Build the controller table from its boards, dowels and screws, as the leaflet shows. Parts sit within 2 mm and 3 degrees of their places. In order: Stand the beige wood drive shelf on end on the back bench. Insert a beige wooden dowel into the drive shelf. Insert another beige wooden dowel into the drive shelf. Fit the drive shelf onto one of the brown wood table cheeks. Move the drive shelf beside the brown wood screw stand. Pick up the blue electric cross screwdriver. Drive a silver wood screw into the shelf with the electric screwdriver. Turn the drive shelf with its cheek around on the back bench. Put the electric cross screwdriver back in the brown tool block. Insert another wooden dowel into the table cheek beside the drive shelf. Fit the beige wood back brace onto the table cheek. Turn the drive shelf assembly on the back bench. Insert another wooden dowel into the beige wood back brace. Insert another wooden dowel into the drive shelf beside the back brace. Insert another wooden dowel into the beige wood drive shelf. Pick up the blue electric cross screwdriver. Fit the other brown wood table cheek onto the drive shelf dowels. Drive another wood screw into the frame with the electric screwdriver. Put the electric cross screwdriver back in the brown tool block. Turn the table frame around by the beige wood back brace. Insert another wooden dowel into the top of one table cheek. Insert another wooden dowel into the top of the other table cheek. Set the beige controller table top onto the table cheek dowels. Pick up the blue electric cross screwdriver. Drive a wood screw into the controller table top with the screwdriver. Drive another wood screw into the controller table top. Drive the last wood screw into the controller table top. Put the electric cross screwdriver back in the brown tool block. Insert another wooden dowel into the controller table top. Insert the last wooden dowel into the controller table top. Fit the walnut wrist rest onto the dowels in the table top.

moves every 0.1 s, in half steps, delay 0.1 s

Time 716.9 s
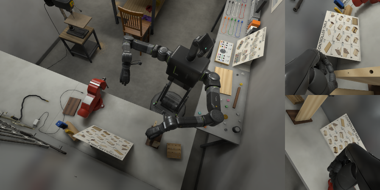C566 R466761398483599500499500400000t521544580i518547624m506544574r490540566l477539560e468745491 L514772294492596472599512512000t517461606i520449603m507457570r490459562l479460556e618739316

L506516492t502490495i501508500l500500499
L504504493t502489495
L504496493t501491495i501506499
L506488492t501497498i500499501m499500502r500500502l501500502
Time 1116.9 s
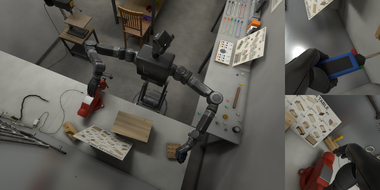C566 R407761382484599507458500409096t515488623i521605624m504606625r487607621l472604602e392735469 L568793251497548412600503498007t511467623i520437624m505452623r488444621l472445609e633750356

hold
hold
hold
L500500503
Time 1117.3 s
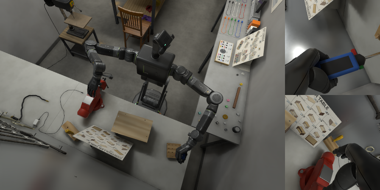C566 R407761382484599507458500409096t515488623i521605624m504606625r487607621l472604602e392735469 L568793251497548412600503498007t511467623i520437624m505452623r488444621l472445609e633750356

L500484503
L499462501
L497440503
L491434511500504500500
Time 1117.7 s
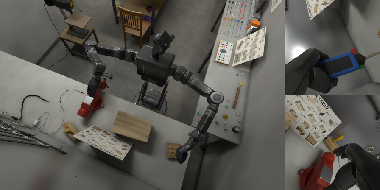C566 R407761382484598508458500409096t515488623i521605624m504606625r487607621l472604602e392735469 L568788251497548412600503498007t512467623i520437624m505451623r488444621l472445609e633749356

L477426528500512500500e505476509
L459422539500520500500e507476510
L438426548500522500500
L421438553501522499500
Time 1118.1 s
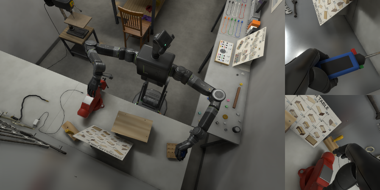C566 R407761382484598507458500409096t515488623i521605624m504606625r487607621l472604602e392735469 L562774257488548413599503488007t512467623i520437624m505451623r488444621l472445609e634744358

L409448556501520499500
L407452556500520500500
L407458556500518500500e476474481
L407462556500518500500e472468479
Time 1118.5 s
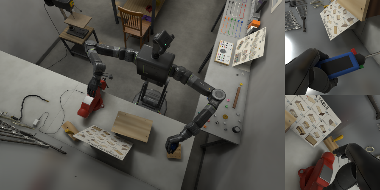C566 R407761382484598508458500409096t515488623i521605624m504606625r487607621l472604602e392735469 L542764268476548416596502474007t512467623i520437624m505451623r488444621l472445609e632740356

L407462556500518500500e467466476
L404462555501518501500e462466475
L404464555501516501500
L405468557500518500500
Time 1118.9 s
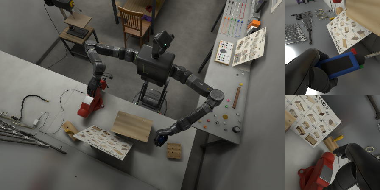C566 R407761382484598507458500409096t515488623i521605624m504606625r487607621l472604602e392735469 L522757279465548419592503462007t512467623i520437624m505451623r488444621l472445609e626733351

L411476557500518500500
L425492552501518501500e462482481
L451512538501514501500e475496485
L477524522500510500500
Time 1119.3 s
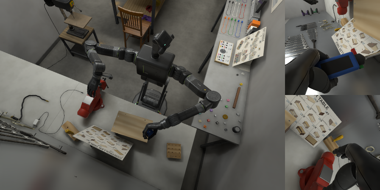C566 R407761382485599508458500409096t515488623i521605624m504606625r487607621l472604602e392735469 L504754290455548424587503451007t512467623i520437624m505451623r488444621l472445609e617728346

L494518508
hold
L503496503t500489497r499500500
hold
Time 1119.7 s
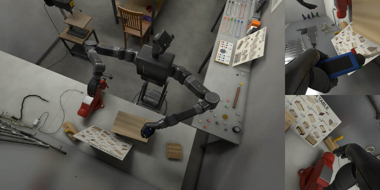C566 R407761382484599507458500409096t515488623i521605624m504606625r487607621l472604602e392735469 L502757291453548425585503448007t512467623i520437624m505451623r488444621l472445609e615730345

hold
hold
hold
L504498502
hold
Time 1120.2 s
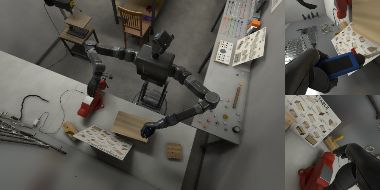C566 R407761382485599507458500409096t515488623i521605624m504606625r487607621l472604602e392735469 L502757291453548426585503448007t512466623i520437624m505451623r487444621l472445609e615730345

hold
hold
Lt499489497r501501500
L501496501
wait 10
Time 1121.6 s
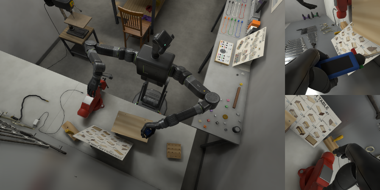C566 R407761382485599507458500409096t515488623i521605624m504606625r487607621l472604602e392735469 L502757291453548426585503448007t512466623i520437624m505451623r488444621l472445609e615730345

hold
L503504503
L501512501499500499500
L500514500
L500510500
L500508500
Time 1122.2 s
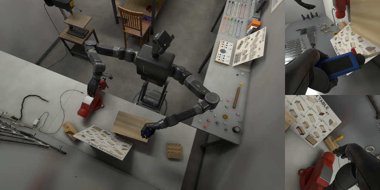C566 R407761382485599507458500409096t515488623i521605624m504606625r487607621l472604602e392735469 L502760291453547425585502448007t512466623i520437624m505451623r488444621l472445609e615731344

L501506501
hold
hold
hold
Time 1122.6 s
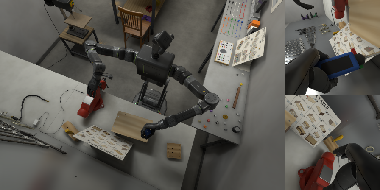C566 R407761382485599507458500409096t515488623i521605624m504606625r487607621l472604602e392735469 L502762291454547425585502448007t512466623i520437624m505451623r488444621l472445609e615731344

hold
L500498503
L500500503t499483494i500513496m500503499r500502499
L501508501t502471487i500519493m500506497r500504498
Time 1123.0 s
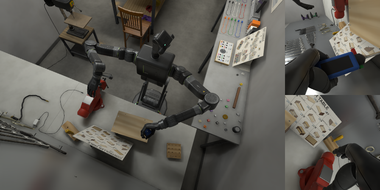C566 R407761382485599507458500409096t515488623i521605624m504606625r487607621l472604602e392735469 L502762291454547425585502448007t512466623i520437624m505451623r488444621l472445609e615731344

L503516503t503467485i500521492m500507496
L503520503t503469485
L503518503m501506497
L503520503m501506497
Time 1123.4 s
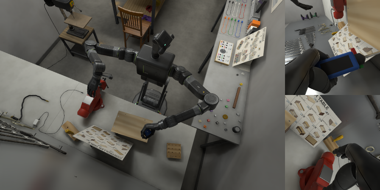C566 R407761382485599507458500409096t515488623i521605624m504606625r487607621l472604602e392735469 L502765291453547425585502448003t512464622i521439623m504454622r488446620l472445609e615733344

L503526503
L501530501m500504498
L501534499
L503534497t509466483i499516494e496498498
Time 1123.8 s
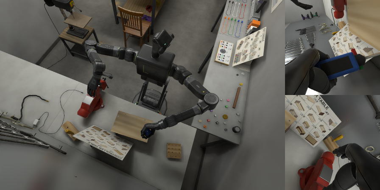C566 R407761383484599507458500409096t515488623i521605624m504606625r487607621l472604602e392735469 L502765291453546425586503448003t510465622i521440623m505454622r488446620l472445609e615733344

Le500500500
hold
L503534497
hold
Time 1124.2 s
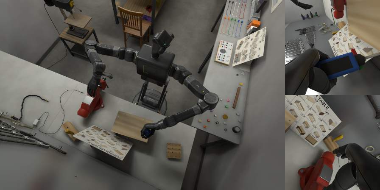C566 R407761383485599507458500409096t515488623i521605624m504606625r487607621l472604602e392735469 L502765291453546425586502449003t511465622i521440623m505454622r487445620l472445609e615732344

L503534500
hold
hold
hold
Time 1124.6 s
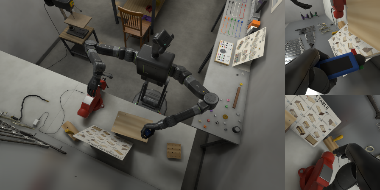C566 R407761383484599507458500409096t515488623i521605624m504606625r487607621l472604602e392735469 L502765291454546424586502449003t511465622i521440623m505454622r487445620l472445609e614732344

L503532500
L503532500
hold
L503532500
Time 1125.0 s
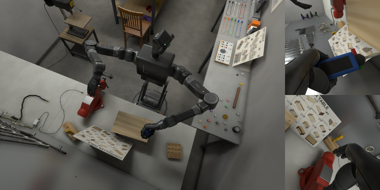C566 R407761383484599507458500409096t515488623i521605624m504606625r487607621l472604602e392735469 L502766291454546424586502449003t511465622i521440623m505454622r487445620l472445609e614732344

hold
hold
hold
L503530500
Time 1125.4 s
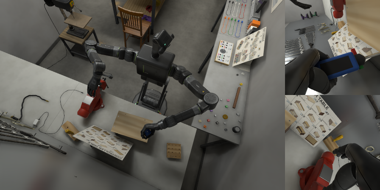C566 R407761383484599507458500409096t515488623i521605624m504606625r487607621l472604602e392735469 L502766291454546424586502449003t511465622i521440623m505454622r487445620l472445609e614732344

hold
L503530503
L503530503
hold
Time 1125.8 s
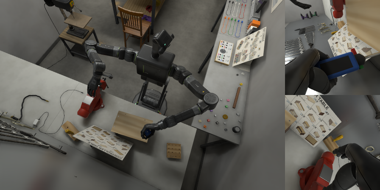C566 R407761383484599507458500409096t515488623i521605624m504606625r487607621l472604602e392735469 L502767291454546424586502449003t511465622i521440623m505454622r487446620l472445609e614732344

L503530500
hold
hold
L503530503
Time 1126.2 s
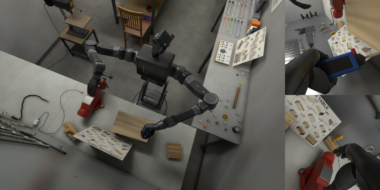C566 R407761383484599507458500409096t515488623i521605624m504606625r487607621l472604602e392735469 L502767291454546424586502449003t512465622i521440623m505454622r487446620l472445609e614732344

hold
L501530501
hold
hold
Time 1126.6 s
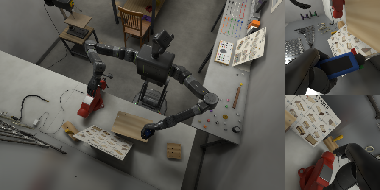C566 R407761383484599507458500409096t515488623i521605624m504606625r487607621l472604602e392735469 L502767291454546424586502449003t512465622i521440623m505454622r487446620l472445609e614732344

L503530503
hold
hold
L501530501
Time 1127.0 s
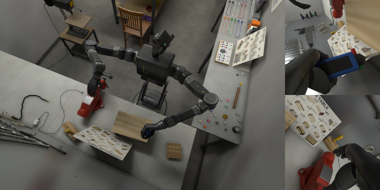C566 R407761383484599507458500409096t515488623i521605624m504606625r487607621l472604602e392735469 L502767291454546424586502449003t512465622i521440623m505454622r487446620l472445609e614732344

hold
hold
L503530503
hold
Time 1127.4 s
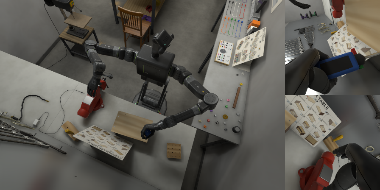C566 R407761383484599507458500409096t515488623i521605624m504606625r487607621l472604602e392735469 L502768291454546424586502449003t512465622i521440623m505454622r487446620l472445609e614732343

L503530503
hold
hold
L501530501
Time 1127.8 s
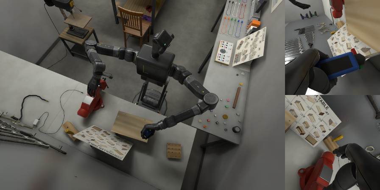C566 R407761383484599507458500409096t515488623i521605624m504606625r487607621l472604602e392735469 L502768291454546424586502449003t512465622i521440623m505454622r487446620l472445609e614732344

hold
L503530503
L503530503
hold
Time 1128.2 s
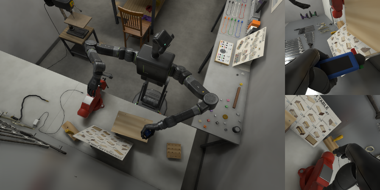C566 R407761383484599507458500409096t515488623i521605624m504606625r487607621l472604602e392735469 L502768291454546424586502449003t512465622i521440623m505454622r487446620l472445609e614732343

hold
L500532503
hold
L503532503
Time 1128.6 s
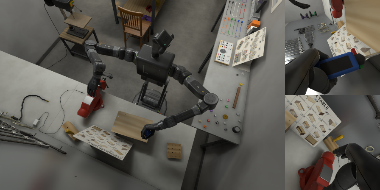C566 R407761383484599507458500409096t515488623i521605624m504606625r487607621l472604602e392735469 L502768291454546424586502449003t512465622i521440623m505454622r487446620l472445609e614732343

hold
hold
hold
L503532503
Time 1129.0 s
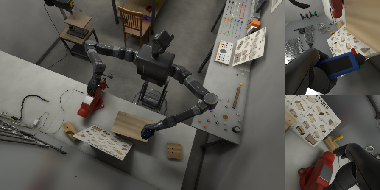C566 R407761383484599507458500409096t515488623i521605624m504606625r487607621l472604602e392735469 L502768291454546424586502449003t512465622i521440623m505454622r487446620l472445609e614732343

hold
hold
L500532503
hold
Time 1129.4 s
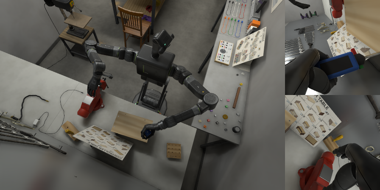C566 R407761383484599507458500409096t515488623i521605624m504606625r487607621l472604602e392735469 L502769291454546424586502449003t512465622i521440623m505454622r487446620l472445609e614733343

L503532503
L503534503
hold
hold
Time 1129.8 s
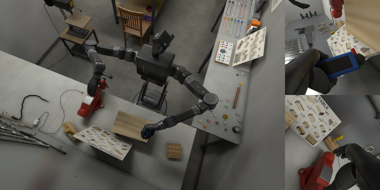C566 R407761383484599507458500409096t515488623i521605624m504606625r487607621l472604602e392735469 L502769291454546424586502449003t512465622i521440623m505454622r487446620l472445609e614733343

hold
hold
L501534504
hold
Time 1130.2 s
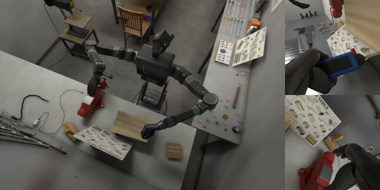C566 R407761383484599507458500409096t515488623i521605624m504606625r487607621l472604602e392735469 L502769291454546424586502450003t512465622i521440623m505454622r487446620l472445609e614733343

L501534504
hold
L500536503
hold
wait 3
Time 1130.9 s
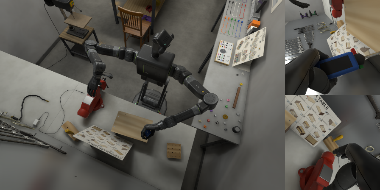C566 R407761383484599507458500409096t515488623i521605624m504606625r487607621l472604602e392735469 L502769290455546424587502450003t512465622i521440623m505454622r487446620l472445609e614732343

hold
hold
hold
hold
hold
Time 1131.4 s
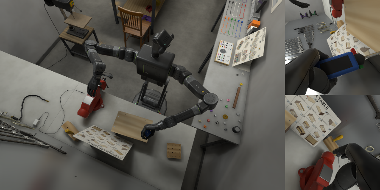C566 R407761383484599507458500409096t515488623i521605624m504606625r487607621l472604602e392735469 L502769290455546424587502450003t512465622i521440623m505454622r487446620l472445609e614732343

hold
hold
hold
hold
